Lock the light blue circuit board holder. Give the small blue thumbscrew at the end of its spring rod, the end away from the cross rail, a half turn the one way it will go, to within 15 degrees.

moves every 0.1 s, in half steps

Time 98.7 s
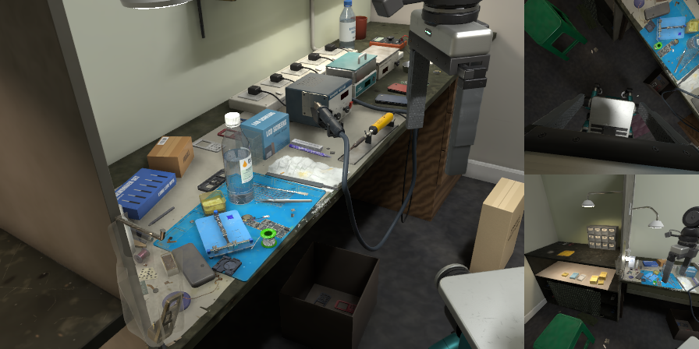C530 R556577404500600500489500599128e638480422

hold
R493504505500502500500
R481512513500504500500
R460526530501510502500
R436542547500518504500
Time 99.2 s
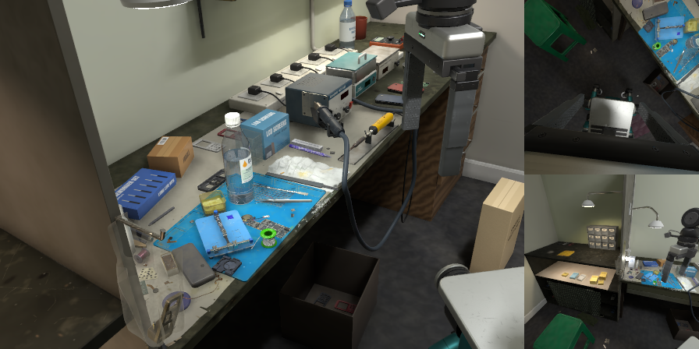C530 R554578406500600500491500600128e636481422

R420552560498526507500
R410558568498532507500
R408560568499536509500
R408560568499538509500
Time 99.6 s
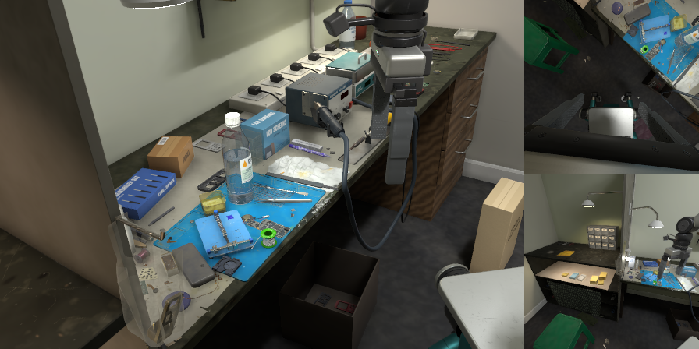C530 R541587416497600500507501600128e625484423

R410560568497540510500
R412558567497542510500
R415556564495542510500
R416554561496542512500
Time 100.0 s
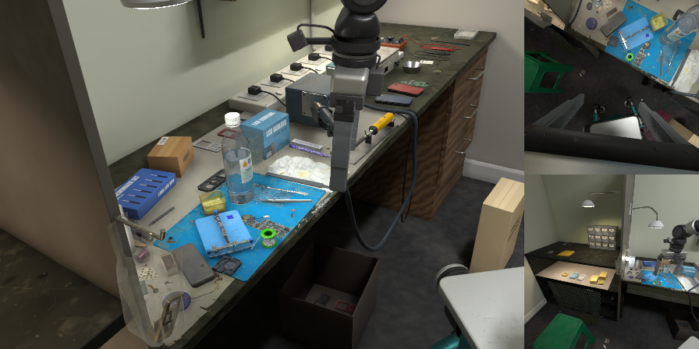C530 R527596427492600499529503596128e612490425

R418552560496542512500
R418552560495542510500
R425548556495538510500
R437542549496532508500
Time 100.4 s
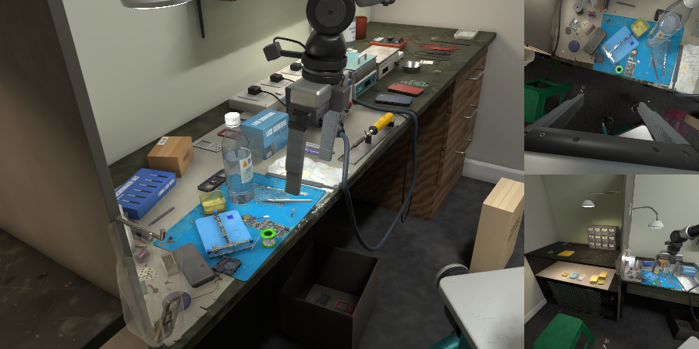C530 R514605436487599499550507586128e602496427

R457528533498520507500
hold
R490506508499504503500
hold
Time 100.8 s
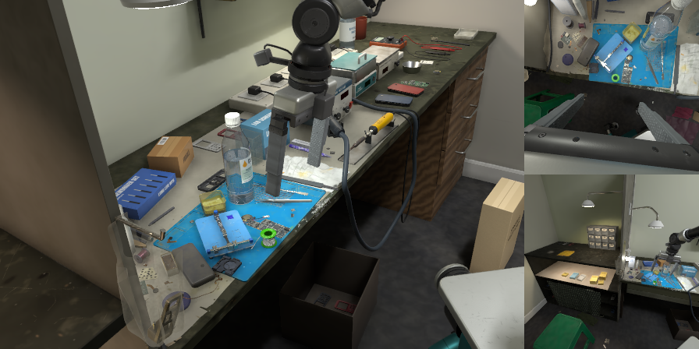C530 R508608441484599500558510581128e598500428

hold
hold
R489506506500502500460
R477516517501504502460
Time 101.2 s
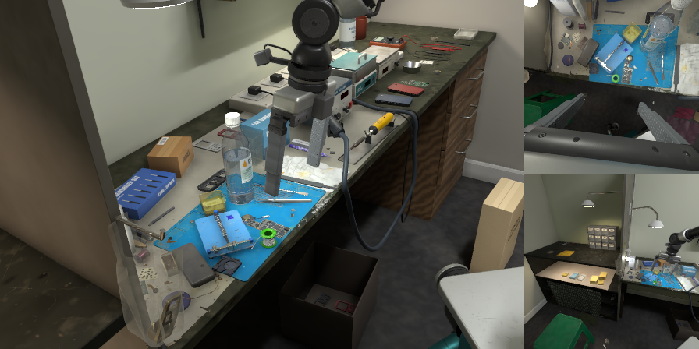C530 R508608441484599499558510581120e598500429

R456528531499510503460
R440540544498514505460
R420550555494520507460
R407560565493526509460
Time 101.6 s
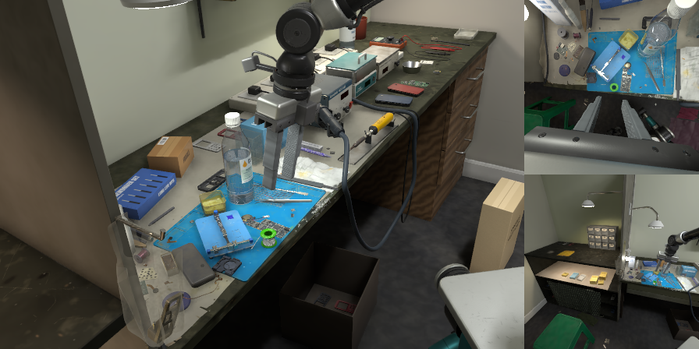C530 R500614447482598499563512577039e591507431

R399564572492530512475
R395566573490530514500
R394566576490528514500
R396568575490524514500
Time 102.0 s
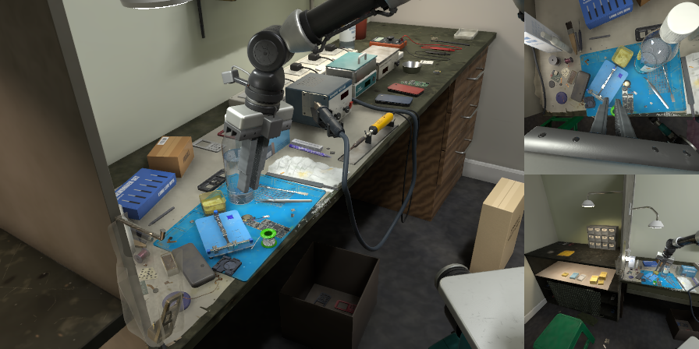C530 R484624459476597498573520565014e580523439

R404562568493516511500
R415554559495510510500
R432542547
R449532534
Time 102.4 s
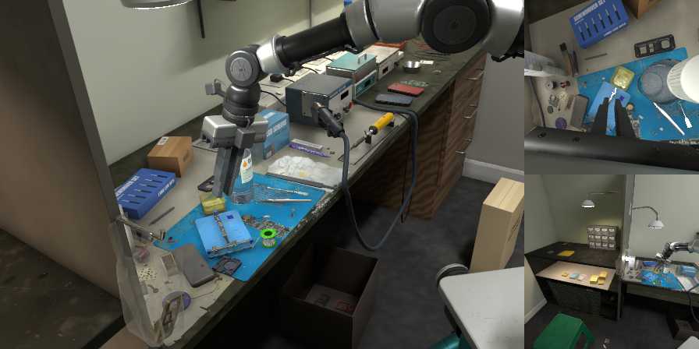C530 R470633469471596497577525558014e572544446

R468520523500500504500
hold
hold
hold
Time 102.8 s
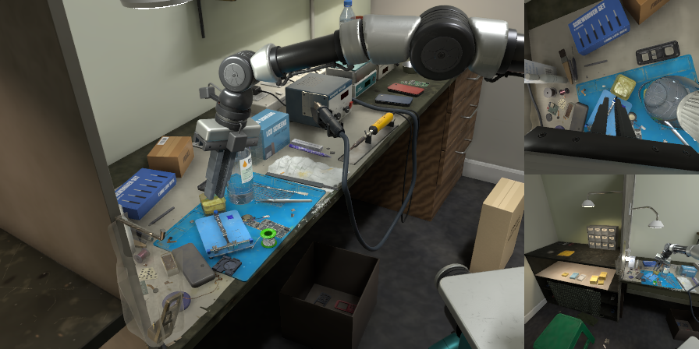C530 R466636472469595496577527558014e570553449

hold
hold
R501508497
R504518492
R507528489
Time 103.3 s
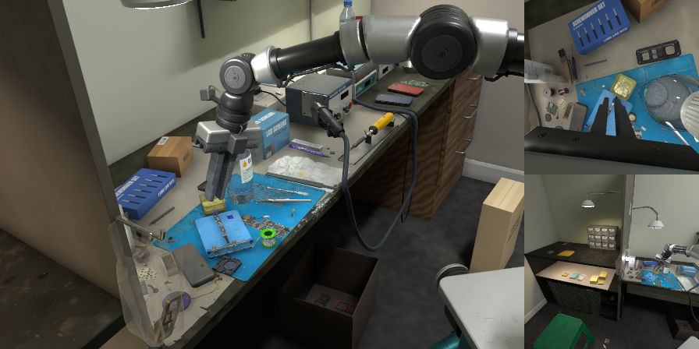C530 R466637471469595496577527558014e570553448

R508532486
R504534492
R500534496
R498532501
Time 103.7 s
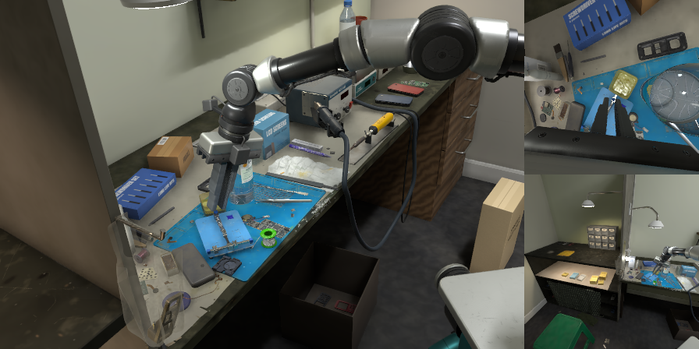C530 R466643470469595497577527558014e570553448

R499526503
R499520503
R499514503
R499512503
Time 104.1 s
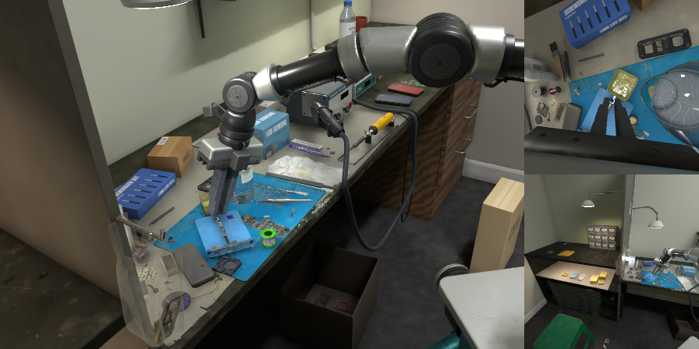C530 R466646470469595496577527558014e570556448

hold
hold
hold
R500500500500500500486
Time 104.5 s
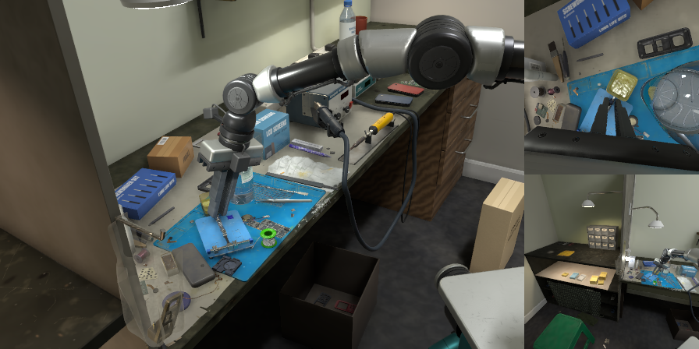C530 R466647471469595496577527558013e570557448

hold
R500502500
hold
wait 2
R500502496496514500500
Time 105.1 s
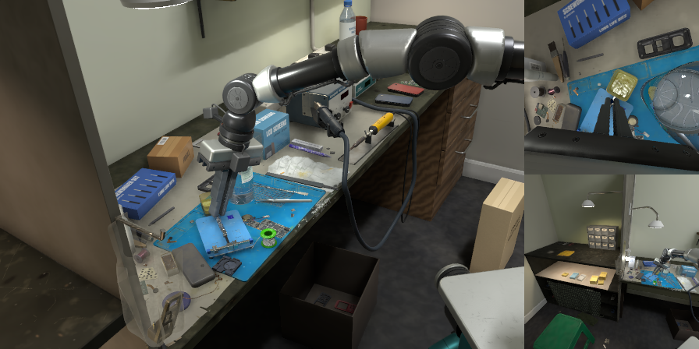C530 R466646471469595497577527558007e569557448

R502502493491530499500
R499502492482556498500
R498500494473578497500
R497500497466602495500
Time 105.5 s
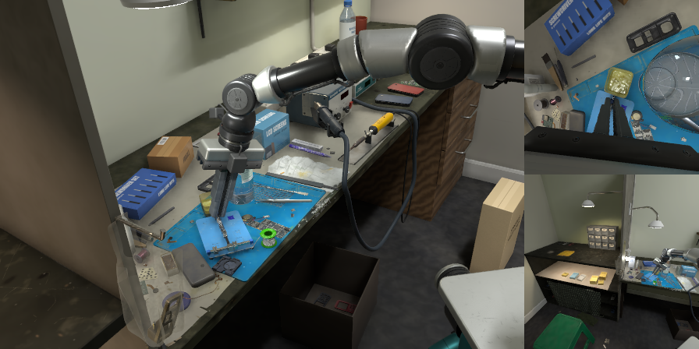C530 R466646470470595497589529536007e569557447

R495500498460620496500
R496500500458630496500
R496500500458632496500
R496500501460622496500
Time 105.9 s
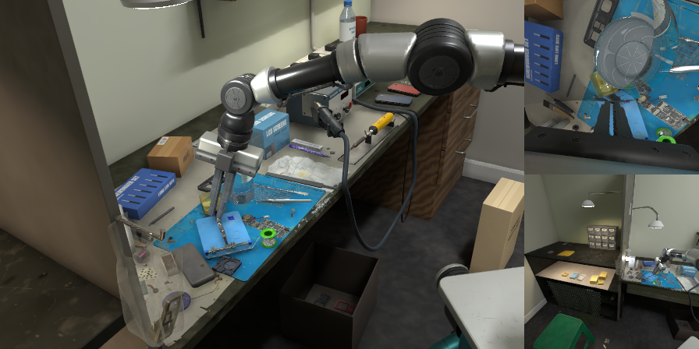C530 R466646470470595497590528467007e569558446

R496500501464608496500
R497500503473586497500
R496500501480564497500
R498500501487540499500
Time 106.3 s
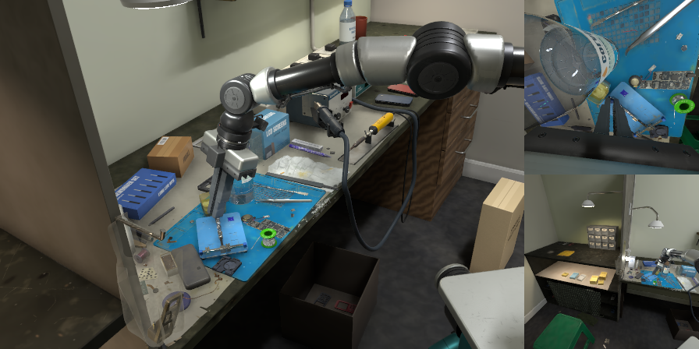C530 R465646470470595497560517422007e568560445

hold
hold
hold
hold
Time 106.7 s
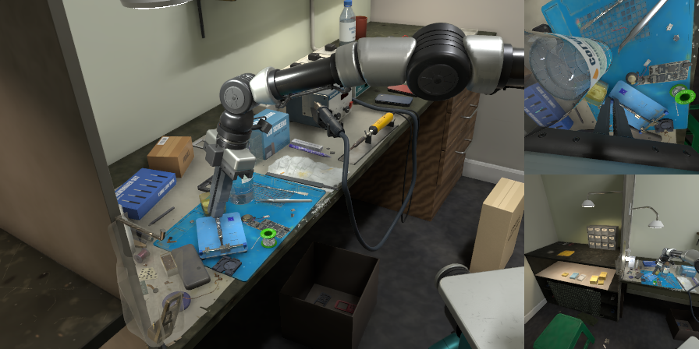C530 R465646470470595497553514416007e568560445

R498500501500500500510
R498500501500500500505
R500502500502498499500
R501500502504486500500
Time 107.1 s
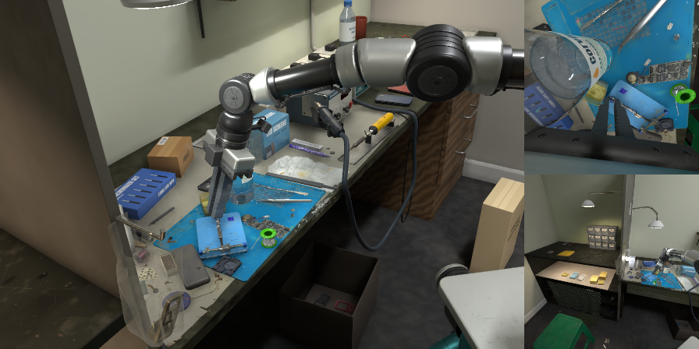C530 R465646470470595497553514417012e568561445

R502500499511470502500
R502500499518444502500
R502498499525422504500
R501500497531398503500
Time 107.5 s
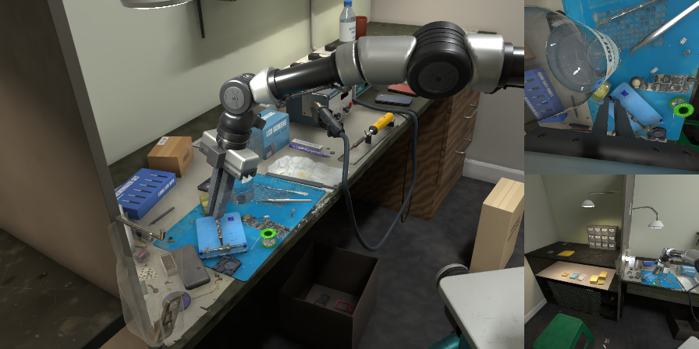C530 R465646470470595497572521433012e568559445

R504500499538382505500
R506502498541370506500
R506502498543368505500
R504500500540378504500
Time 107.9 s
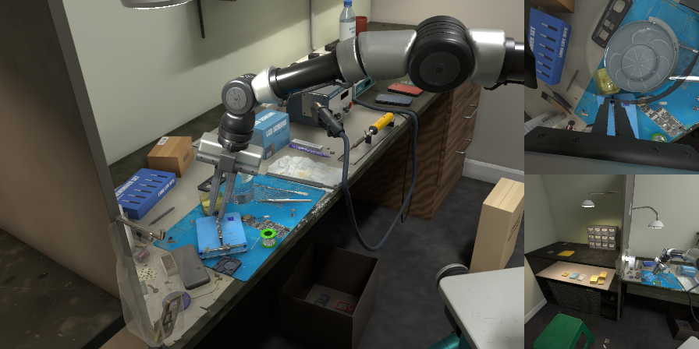C530 R466646470469595497595531498012e569557446

R503500501536392504500
R503502501527414503500
R503502501520436503500
R503502501513462501500
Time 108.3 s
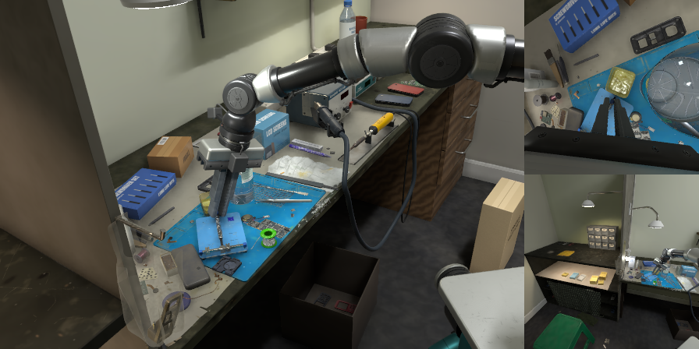C530 R466646470469595496581528551012e570556448

R500502500506480500500
hold
R500502500500498500500
hold
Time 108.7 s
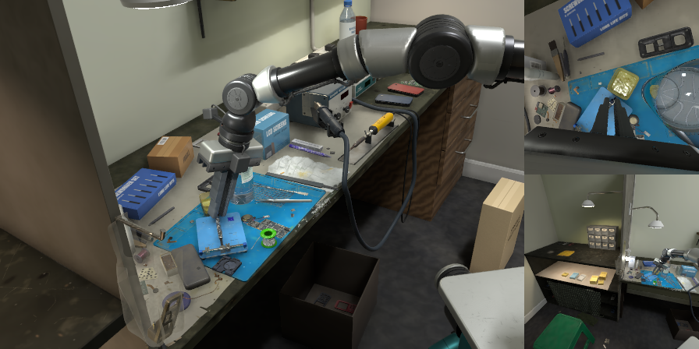C530 R466646470469595497576527559012e570556448

R502502499500500500488
hold
hold
hold
hold
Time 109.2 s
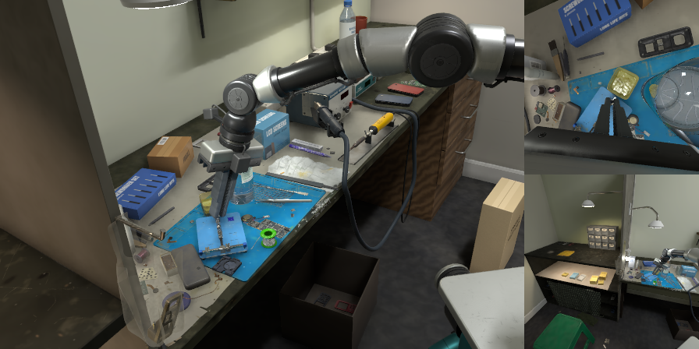C530 R466647470469595497576527559007e570556448

hold
R499500498496516500500
R497500499489532500500
R497500499482556498500
R497500499473578497500
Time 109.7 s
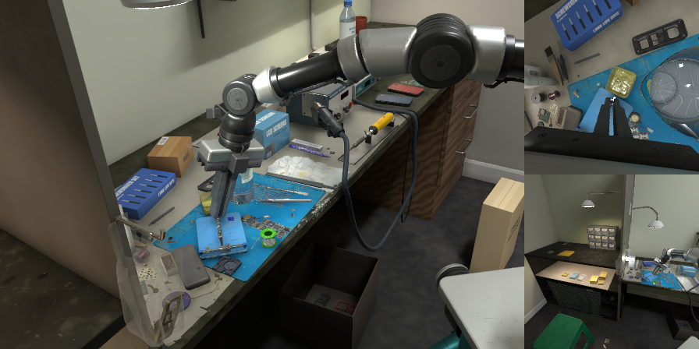C530 R466646470470595497584528547007e569556447

R496500500467602497500
R496500500461620498500
R494500500458630496500
R494500500457632495500
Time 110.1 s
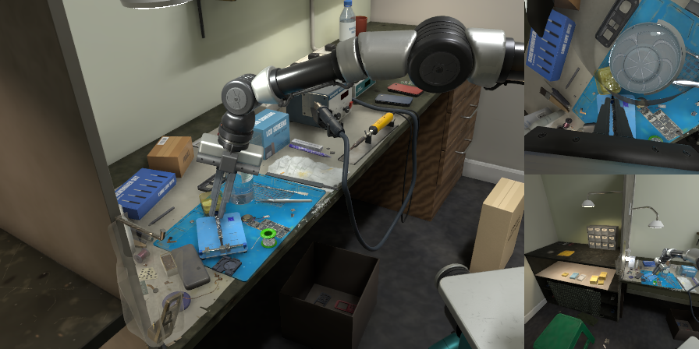C530 R466646470470595497594530485008e569557446

R494500502460622496500
R494500502466608495500
R496500501473586497500
R498500501480564499500
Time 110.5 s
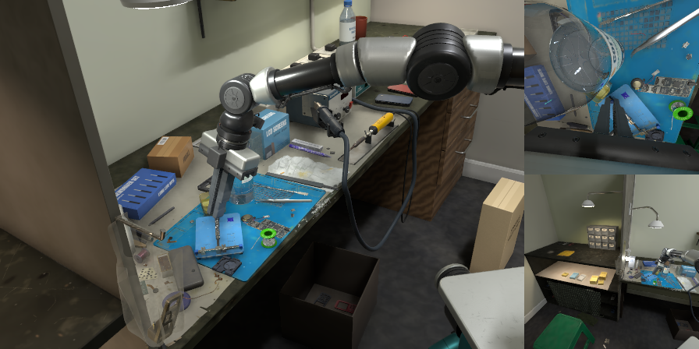C530 R465646470470595497567519428007e568561446

R498500501487540500500
hold
hold
hold
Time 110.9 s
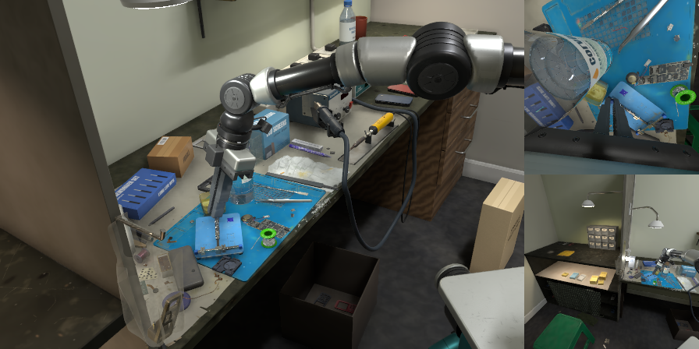C530 R465646470469595497553514417007e568560445

hold
R500500500499510498500
R498500501501520497500
R498500501501528497500
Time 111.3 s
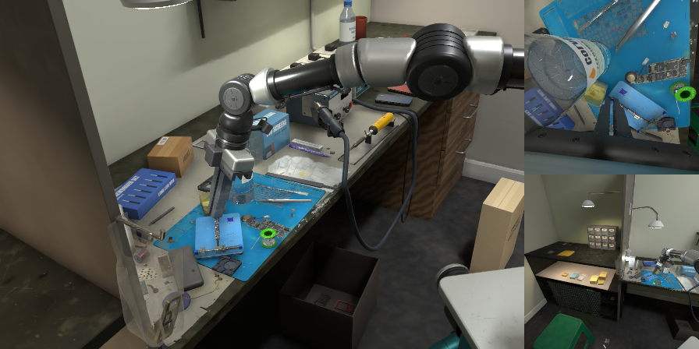C530 R465646470470595499548514413007e568560445

R498500501503528497500
R498500501502522499500
hold
hold
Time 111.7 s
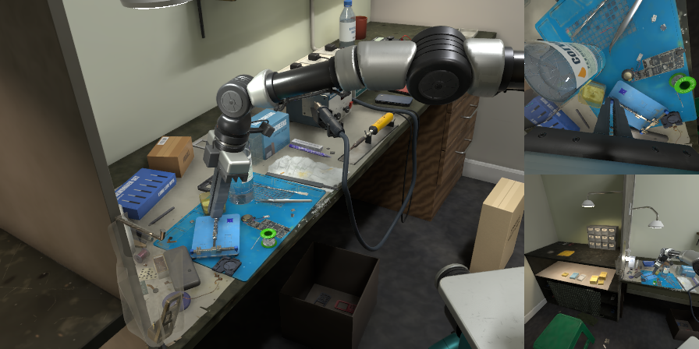C530 R465646470471596502538514409007e568561443

hold
hold
R498500501500500500510
R498500501500500500505
hold
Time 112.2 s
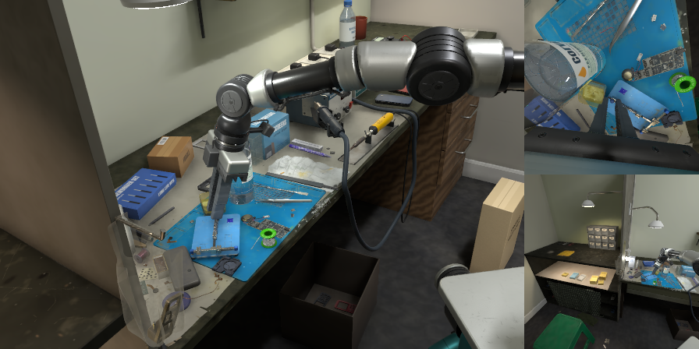C530 R465646470471596502538514409016e568561443

hold
R500496500
R500486500
R505468496
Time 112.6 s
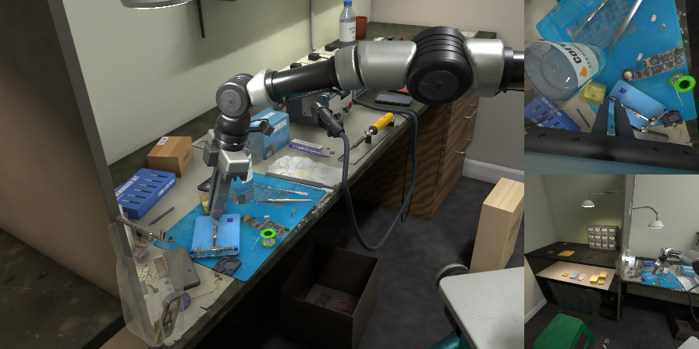C530 R465645470471596502538514409012e568561443

R514448491
R525432480500500500528
R532424467
R534430460502500499540
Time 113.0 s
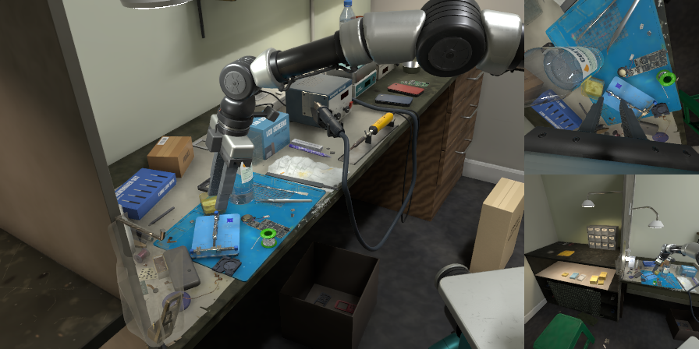C530 R468635467471596502538514409048e569548439

R533444456502500499532
R525464463
hold
hold
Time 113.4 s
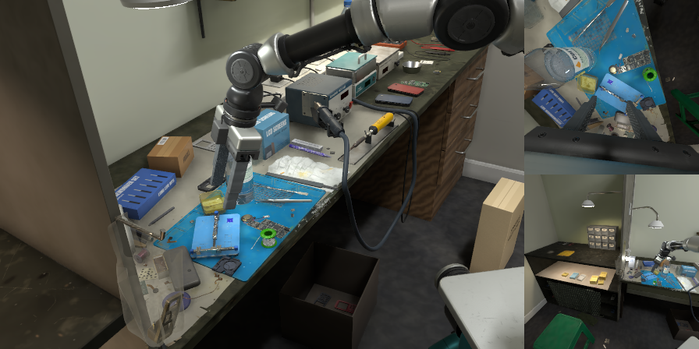C530 R472629461471596503538515409070e572536432

hold
hold
hold
hold
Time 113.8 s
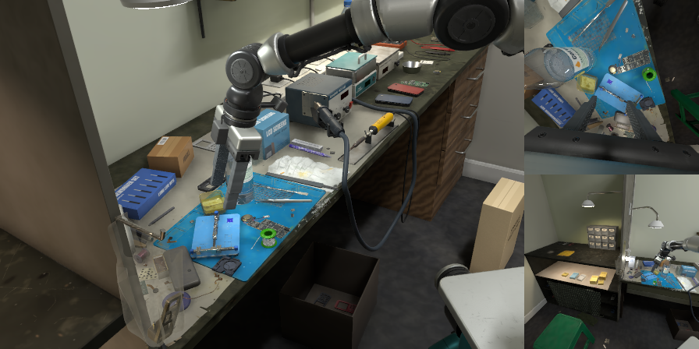C530 R472629461471596503538514409070e572536432

hold
hold
hold
hold
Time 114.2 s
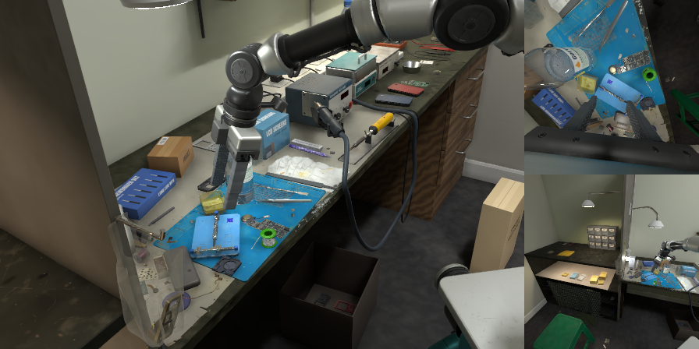C530 R472629461471596503538514409070e572536432

done
